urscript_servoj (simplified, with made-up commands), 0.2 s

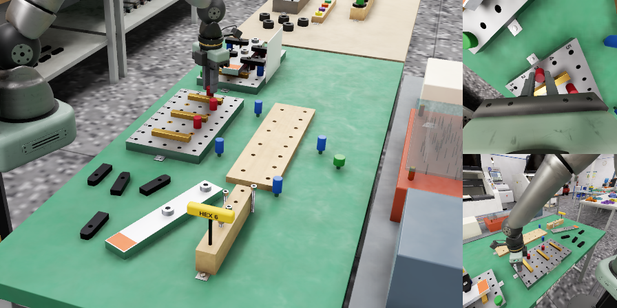R joints 17 34 -13 106 11 41 -26, 488 -227 872, 0 0 -100, -18 -98 0, 20. Torso joints 501. Base. Camera -693 -1235 1547, 68 53 -50, 63 -78 3
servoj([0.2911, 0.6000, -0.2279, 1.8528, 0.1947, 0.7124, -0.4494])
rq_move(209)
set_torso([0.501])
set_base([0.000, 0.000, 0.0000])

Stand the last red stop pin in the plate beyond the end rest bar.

servoj([0.2949, 0.6151, -0.2234, 1.8550, 0.1995, 0.6959, -0.4529])
rq_move(254)
set_torso([0.499])
set_base([0.000, 0.000, -0.0001])
